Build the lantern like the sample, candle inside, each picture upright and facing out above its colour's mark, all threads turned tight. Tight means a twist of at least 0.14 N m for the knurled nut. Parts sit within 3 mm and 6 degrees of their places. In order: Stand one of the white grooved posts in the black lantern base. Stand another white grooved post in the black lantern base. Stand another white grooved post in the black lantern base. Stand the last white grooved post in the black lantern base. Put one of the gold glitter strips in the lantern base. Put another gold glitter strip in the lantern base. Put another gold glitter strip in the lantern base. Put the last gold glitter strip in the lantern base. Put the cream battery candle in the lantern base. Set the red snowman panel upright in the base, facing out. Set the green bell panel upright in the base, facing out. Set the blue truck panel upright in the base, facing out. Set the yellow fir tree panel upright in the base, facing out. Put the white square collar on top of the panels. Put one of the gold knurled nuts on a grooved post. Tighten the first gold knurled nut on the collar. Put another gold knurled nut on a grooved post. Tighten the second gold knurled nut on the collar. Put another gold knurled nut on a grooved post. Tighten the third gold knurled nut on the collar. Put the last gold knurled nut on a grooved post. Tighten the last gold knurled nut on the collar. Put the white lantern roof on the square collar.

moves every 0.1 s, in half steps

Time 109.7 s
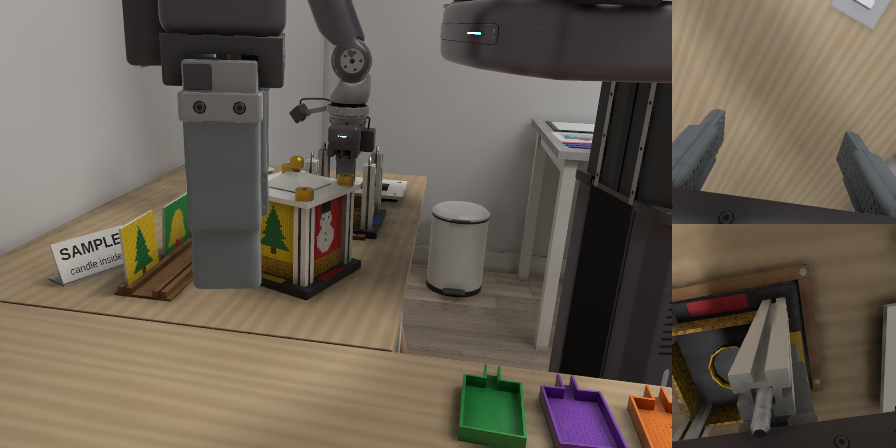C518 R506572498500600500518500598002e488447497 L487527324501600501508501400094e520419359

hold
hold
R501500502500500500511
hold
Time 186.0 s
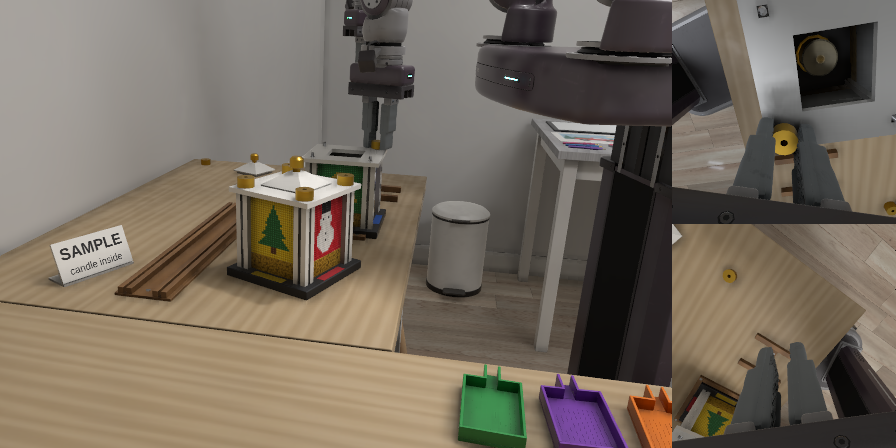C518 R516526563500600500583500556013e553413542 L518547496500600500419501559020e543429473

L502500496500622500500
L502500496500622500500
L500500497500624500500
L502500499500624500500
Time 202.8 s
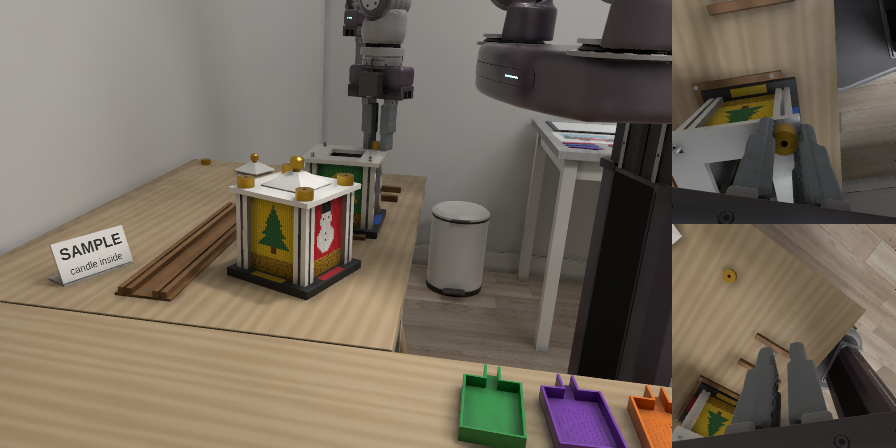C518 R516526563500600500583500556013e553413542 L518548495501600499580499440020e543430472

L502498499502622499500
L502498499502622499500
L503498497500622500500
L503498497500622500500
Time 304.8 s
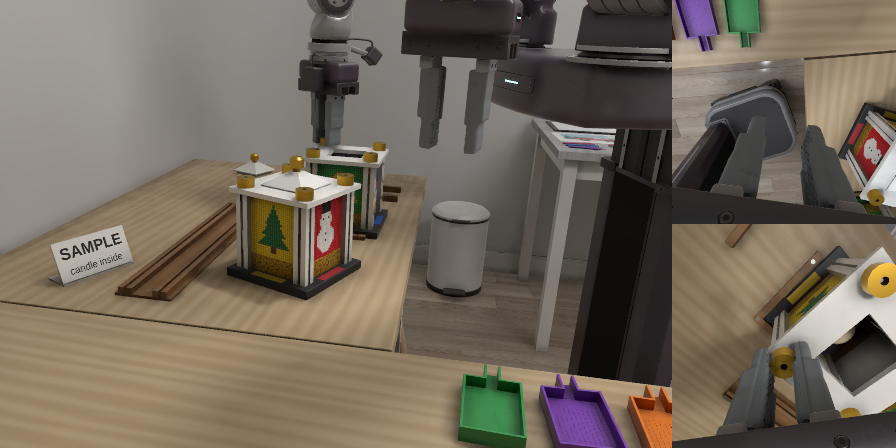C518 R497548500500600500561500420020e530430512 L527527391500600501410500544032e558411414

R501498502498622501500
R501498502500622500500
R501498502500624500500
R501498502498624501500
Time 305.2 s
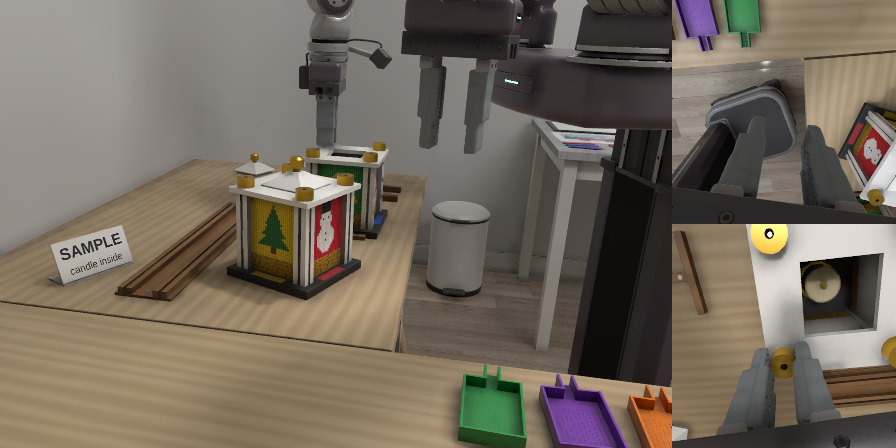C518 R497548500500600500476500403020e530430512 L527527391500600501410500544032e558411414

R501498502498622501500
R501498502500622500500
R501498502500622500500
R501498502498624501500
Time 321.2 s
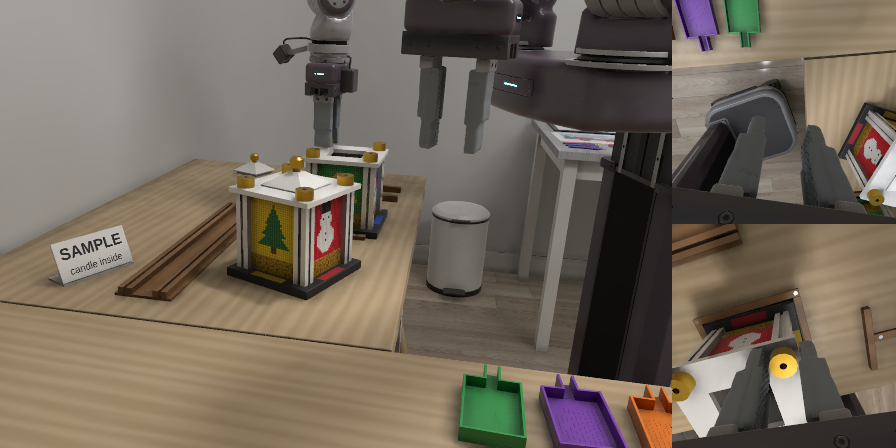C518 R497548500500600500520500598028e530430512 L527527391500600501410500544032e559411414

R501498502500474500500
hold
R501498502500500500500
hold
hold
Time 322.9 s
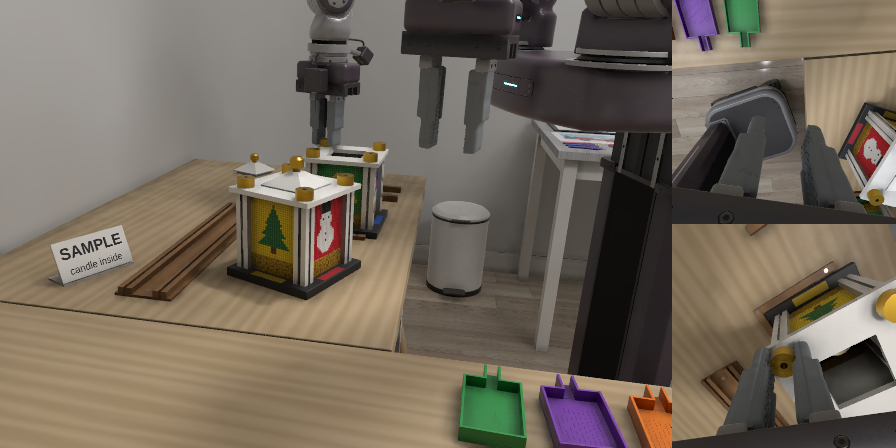C518 R497548500500600500579500438020e530430511 L527527391500600501410500544032e559411414

R503498503498614501500
R504498502500614500500
R503498500500612500500
R501498502500612500500
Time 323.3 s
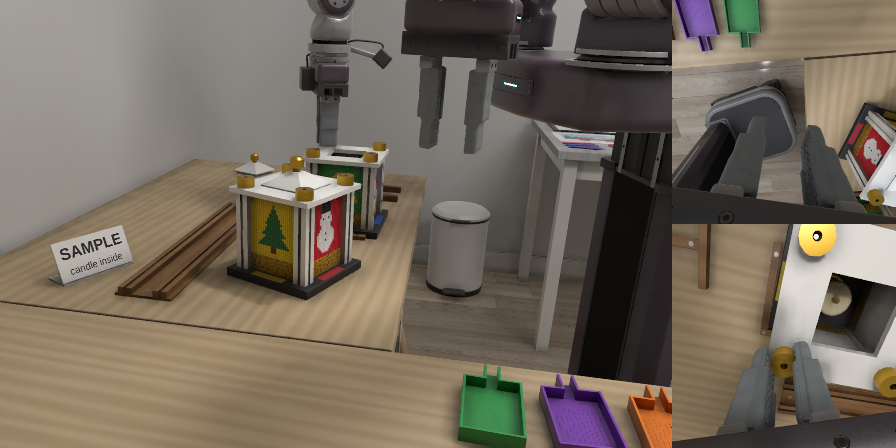C518 R497548500500600501508501400020e530430511 L527527391500600501410500544032e559411414

R501498502498612501500
R501498502498612501500
R501498502498612501500
R501498502498604501500
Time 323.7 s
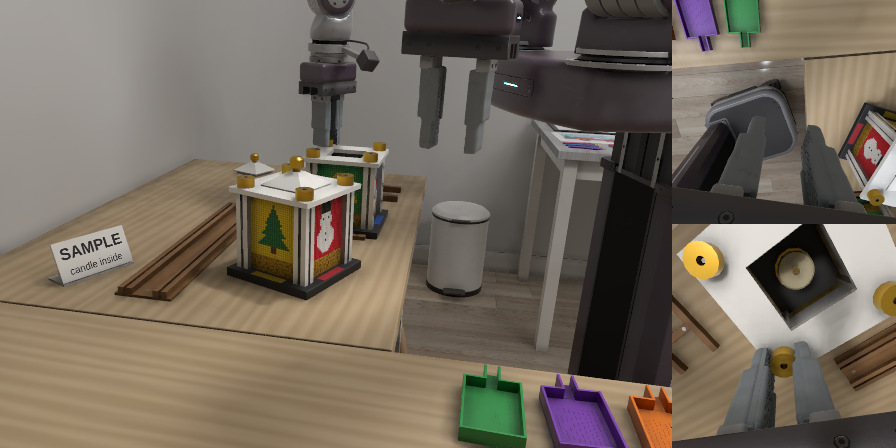C518 R497548500500600501433500426020e530430511 L527527391500600501410500544032e559411414

R501498502498568501500
hold
R501498502500506500500
hold
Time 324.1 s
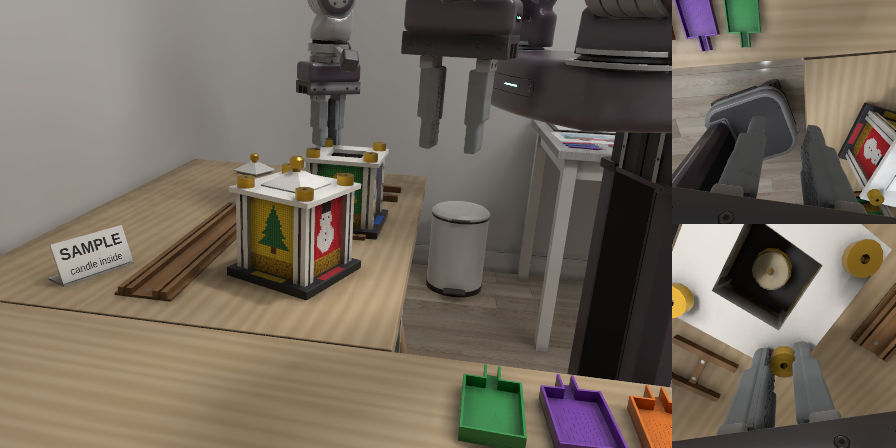C518 R497548500500600500414500449020e530430512 L527527391500600501410500544032e559411414

hold
R501498502500526500500
R501498502500546500500
R501498502500536500500
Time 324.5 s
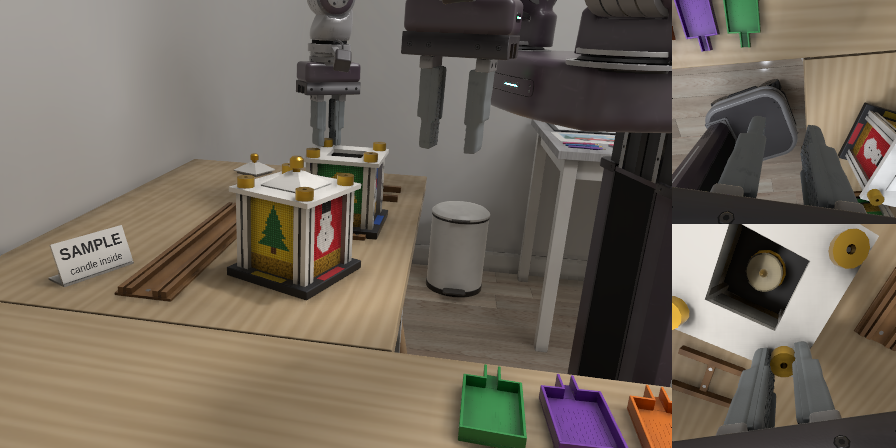C518 R497548500500600500407500463020e530430512 L527527391500600501410500544032e559411414

hold
hold
hold
R503498500498540501500
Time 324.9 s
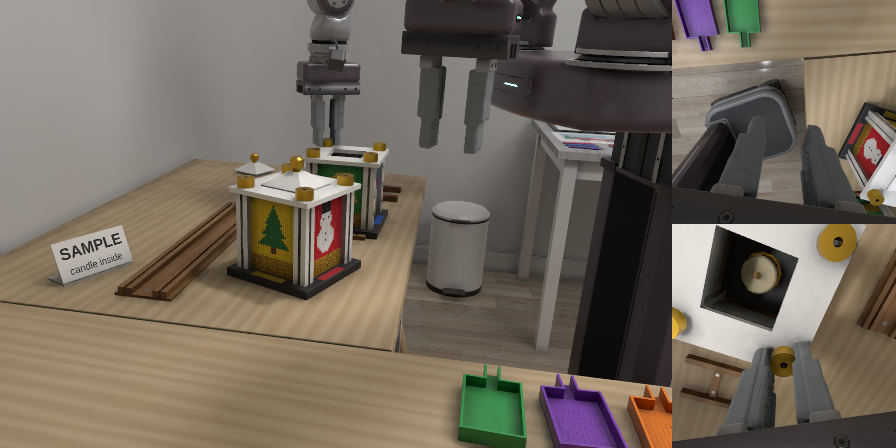C518 R497548500500600501405500468020e530430512 L527527391500600501410500544032e559411414

R503498500498578501500
R503498500500594500500
R501498502500588500500
R501498502500556500500
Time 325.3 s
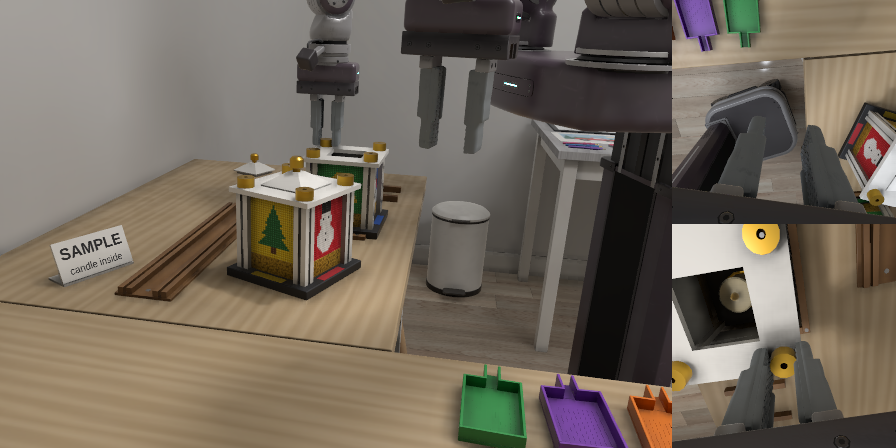C518 R497548500500600500403500526021e530430512 L527527391500600501410500544032e559411414

R501498502498524501500
hold
hold
R501498502500524500500
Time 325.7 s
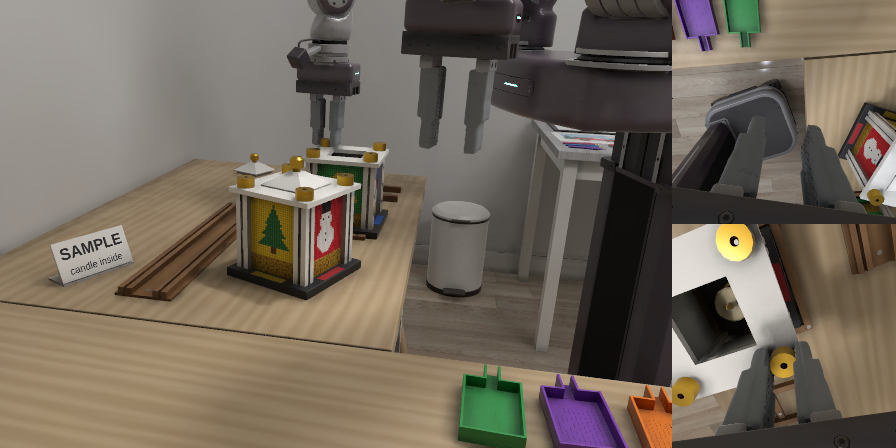C518 R497548500500600500407500536021e530430512 L527527391500600501410500544032e559411414

R501498502500544500500
R501498502500536500500
hold
hold
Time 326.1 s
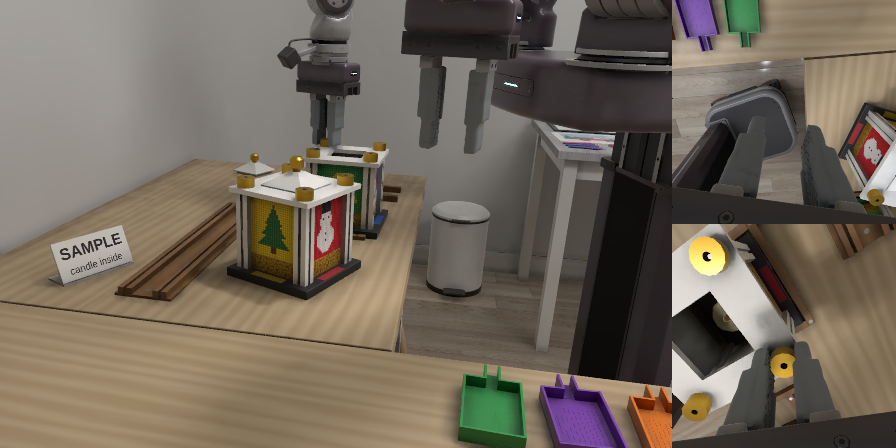C518 R497548500500600500416500555020e530430512 L527527391500600501410500544032e559411414

hold
R501498502500502500512
hold
hold
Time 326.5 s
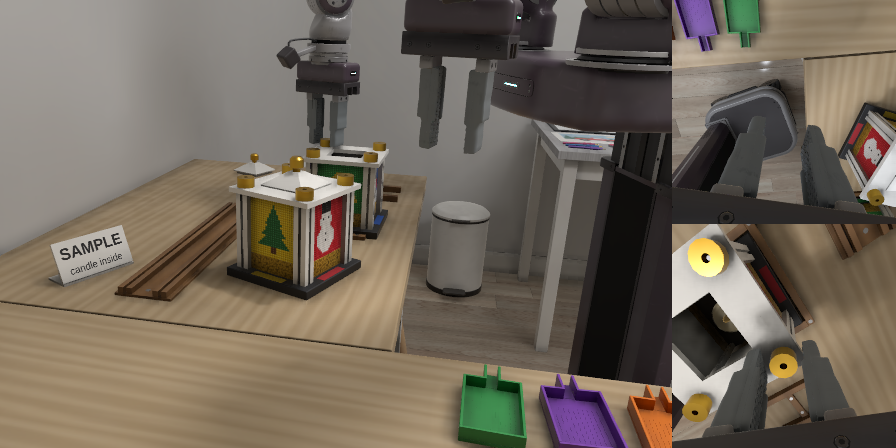C518 R497548500500600500417500556032e530430512 L527527391500600501410500544032e559411414

hold
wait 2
R503474500501500502505
R499452508
R482454538
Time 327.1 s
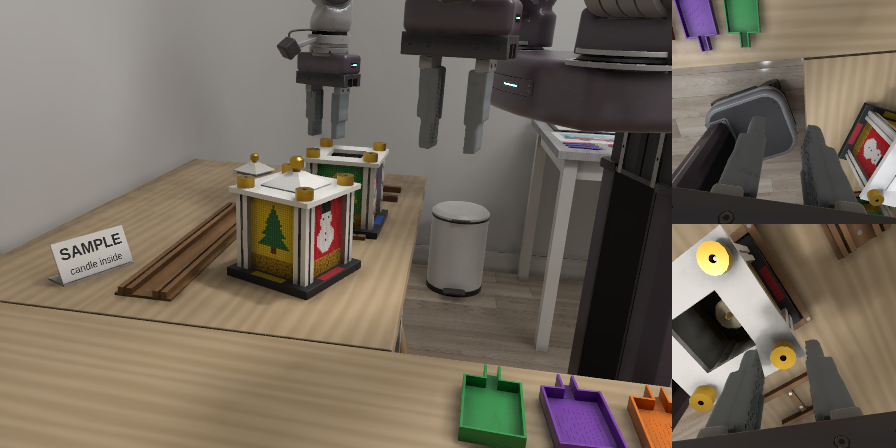C518 R496543501500600500417499556037e533427513 L527527391500600501410500544032e559411414

R461472573
R449488593
R445500598
R445508598
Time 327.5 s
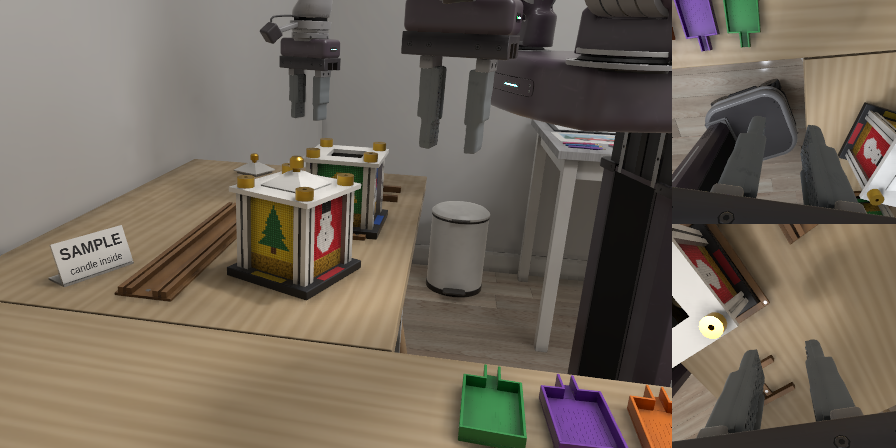C518 R487540517500600500417500556037e529427522 L527527391500600501410500544032e559411414

R446512599
R447518597
R448526595
R449536593
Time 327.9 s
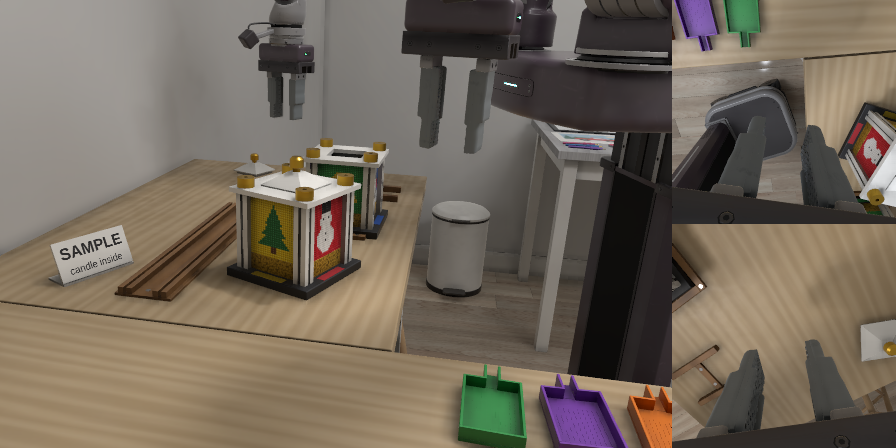C518 R476544537500600500417501556037e521434533 L527527391500600501410500544032e559411414

R449542593
R450548588
R452550584
R454550583
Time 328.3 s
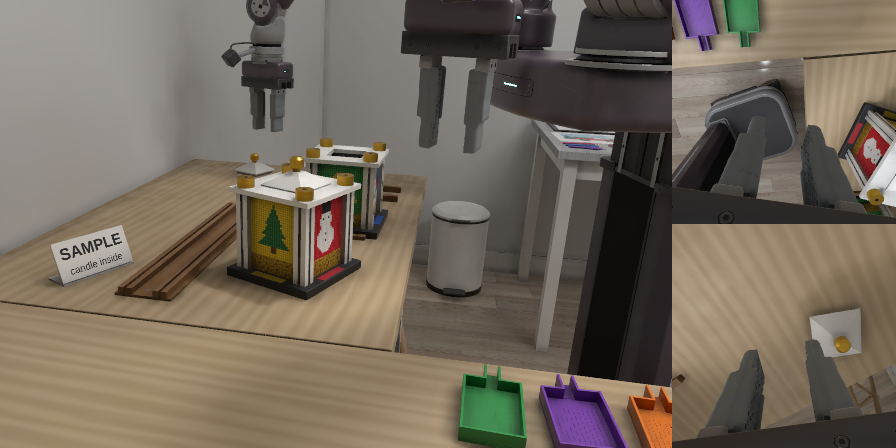C518 R465553556501600500417501556037e513447544 L527526391500600501410500544032e559411414

R457548578501500502500
R466536560
R480524539
R491512520
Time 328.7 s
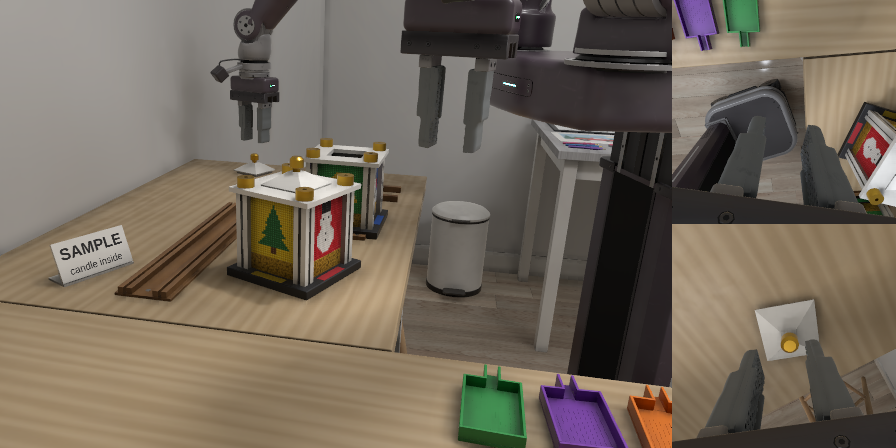C518 R458561568501600499417501556037e509459552 L527526391500600500410500544032e559411414

hold
hold
hold
R502498499
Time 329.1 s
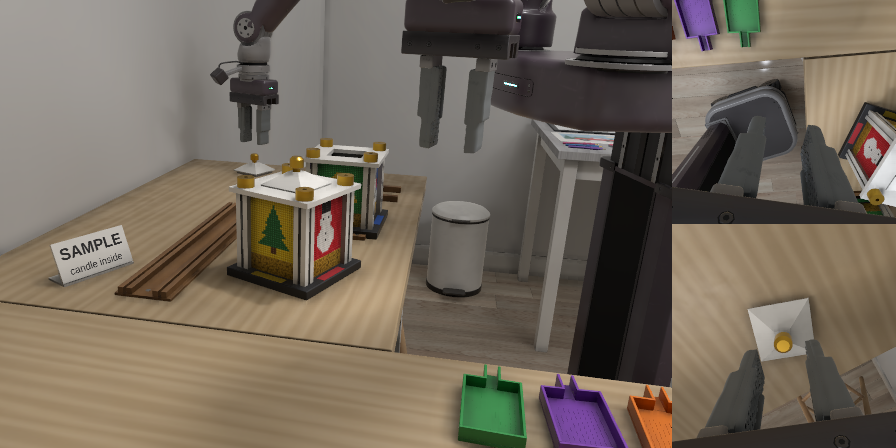C518 R457562569500600500417500556037e508460552 L527526391500600500410500544032e559411414

hold
R502498499
R500498497
hold
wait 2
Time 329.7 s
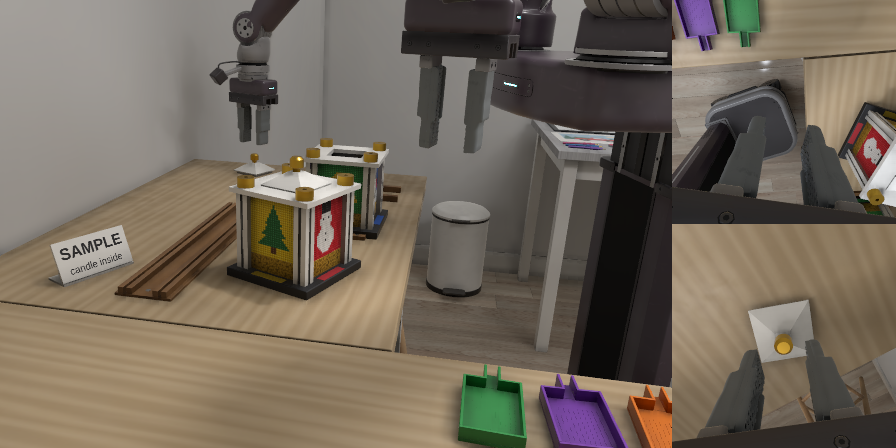C518 R457562569500600500417500556037e508460552 L527526391500600500410500544032e559411414

R503510500
R503524500
R503534500
R503538500
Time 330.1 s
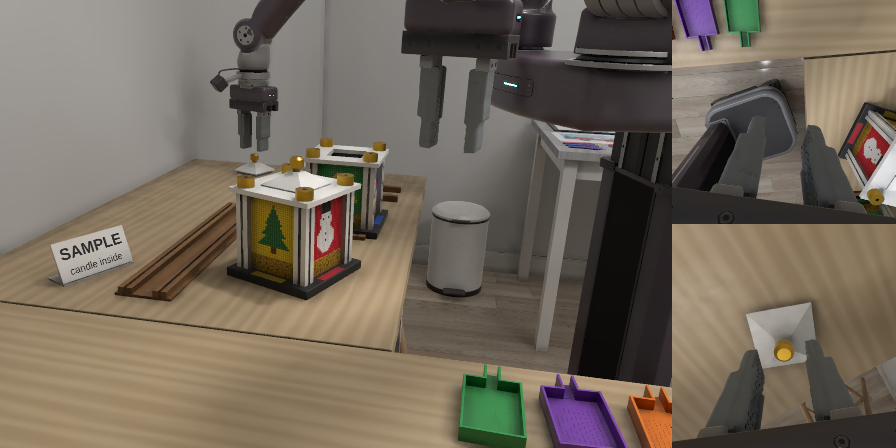C518 R457566569500600500417500556037e507464552 L527526391500600501410500544032e559411414

R503530500500500500500
R503518500
hold
R502500499
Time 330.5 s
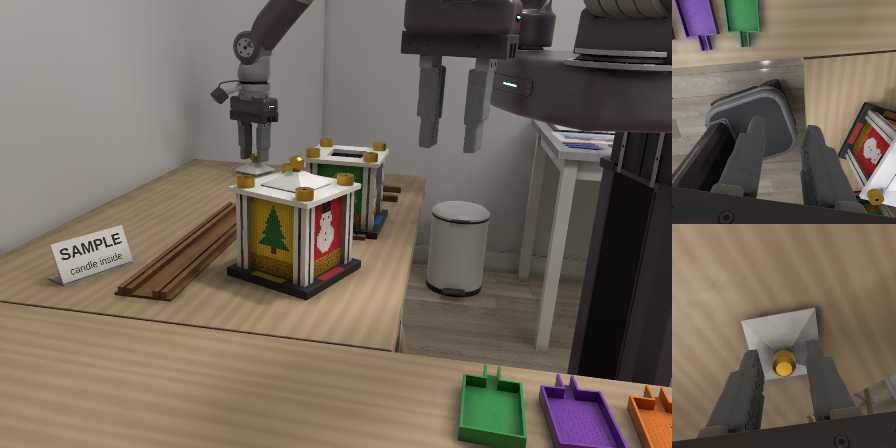C518 R457571569501600500417500556037e507467552 L527526391500600500410500544032e559411414

hold
hold
R503498500500500500464
hold
hold
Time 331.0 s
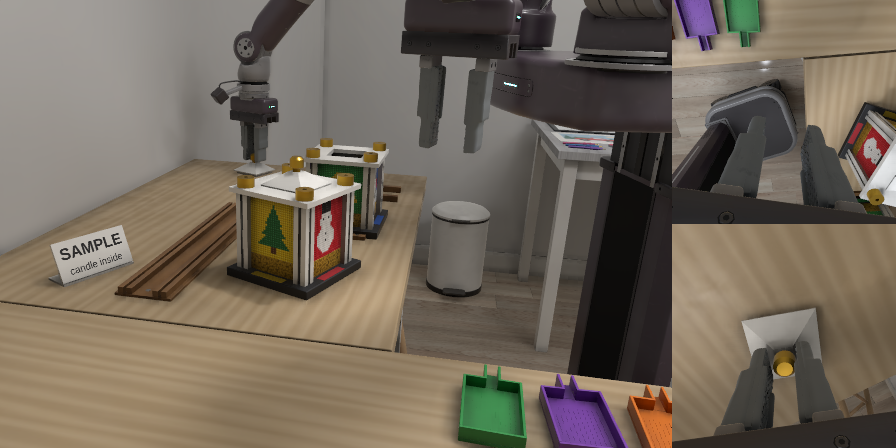C518 R457571569501600500417500556022e507467552 L527526391500600500410500544032e559411414

hold
hold
hold
R502474496
R508448488
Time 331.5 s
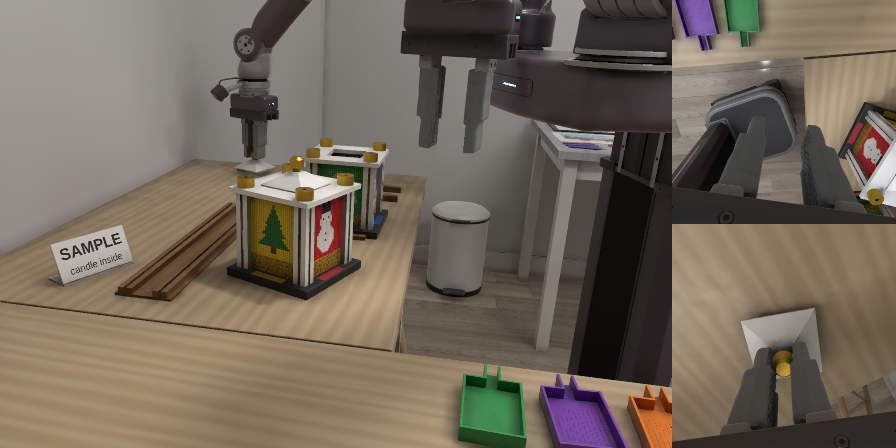C518 R457568569500600500417500556017e507466552 L527526391500600500410500544032e559411414

R522432464500496500500
R538430439500492500500
R545430425499490498500
R549432420499488498500
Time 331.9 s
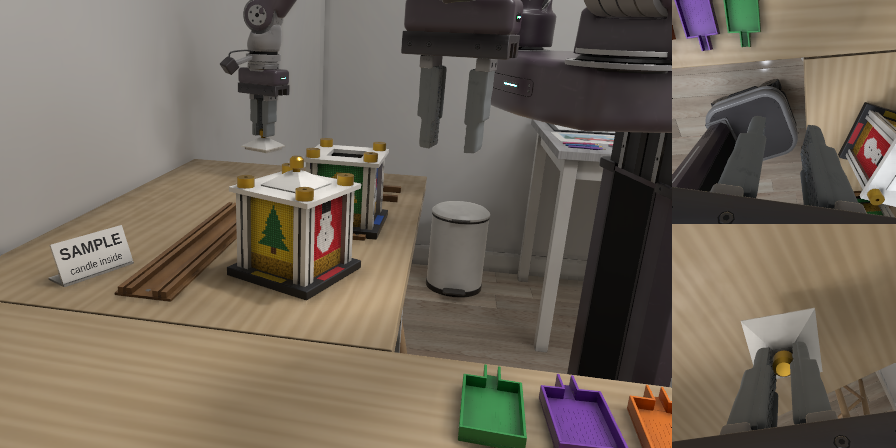C518 R465554556500600500414500551017e512449545 L527527391500600500410500544032e559411414

R549434420499488498500
R550434422499490498500
R550436422499490498500
R550438419499490498500
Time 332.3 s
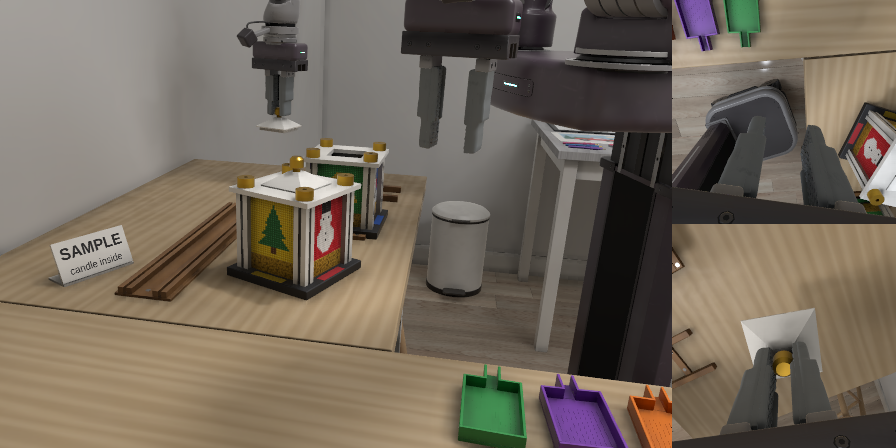C518 R474541540499600501410499544017e521434536 L527527391500600500410500544032e559411414

R552444415499488498500
R554454413499488498500
R557466411499488498500
R557476408499490498500
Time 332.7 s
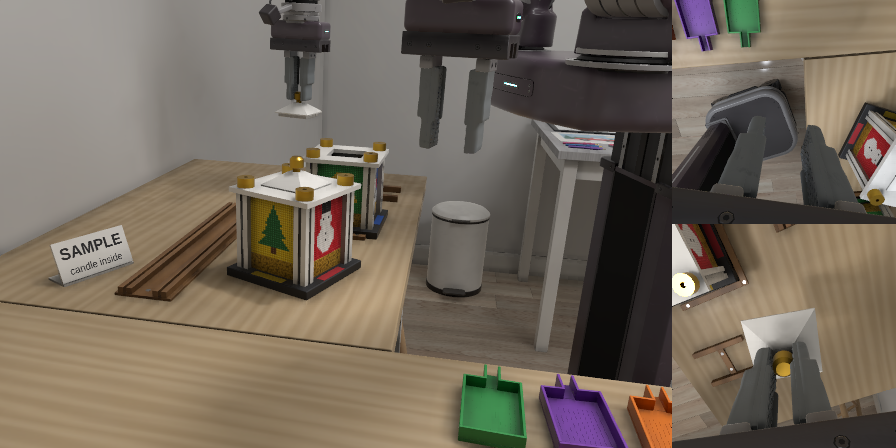C518 R485532521499600501407499536017e531424526 L527527391500600500410500544032e559411414

R559486404497490497500
R559494404497488497500
R559498404499488498500
R557502405499488498500
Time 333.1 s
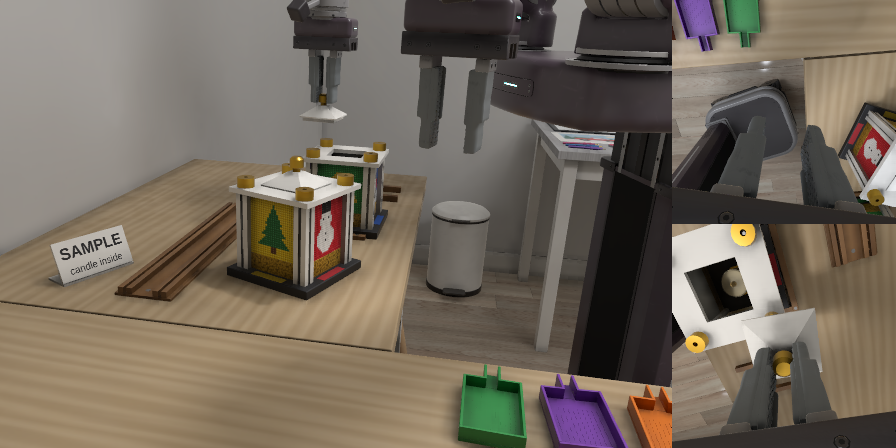C518 R496531501500600501404499529017e539420516 L527527391500600500410500544032e559411414

R557514411499488498500
R551526420497488500500
R534532447497492500500
R517532473497494500500
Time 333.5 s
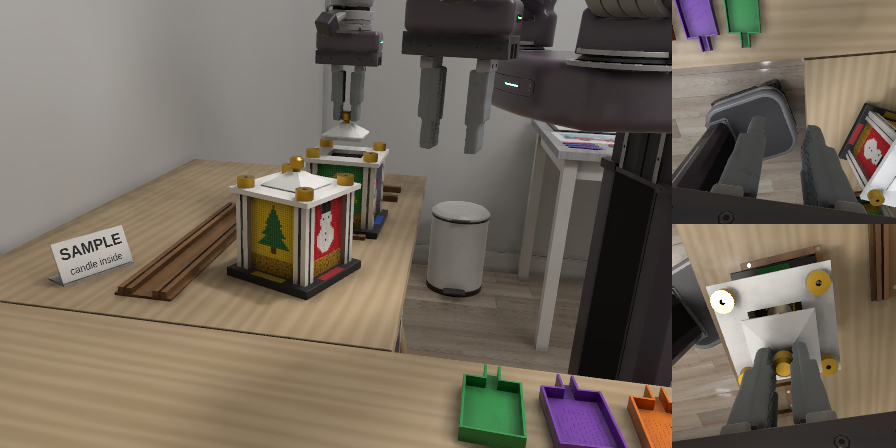C518 R505536487500600501402500522017e541422508 L527527391500600501410500544032e559411414

R508522491
hold
R501498502500500500500
hold
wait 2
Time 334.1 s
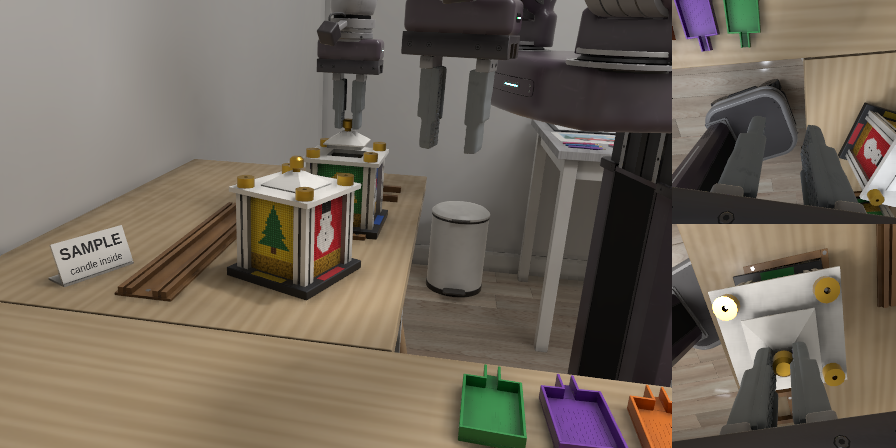C518 R505538486500600500402500521017e540423506 L527527391500600501410500544032e559411414

hold
R503498503
R504498505
hold
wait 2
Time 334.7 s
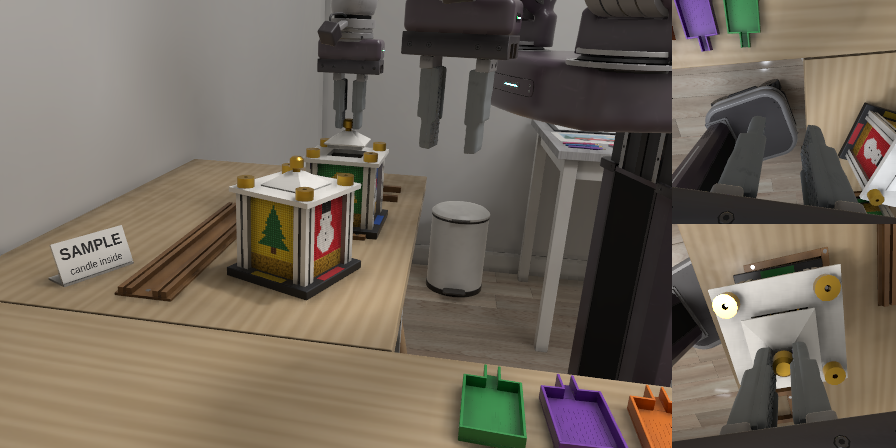C518 R505538487500600500402500521017e540423506 L527527391500600501410500544032e559411414

R501510502
R501520502
R501520502500498500500
R501516502
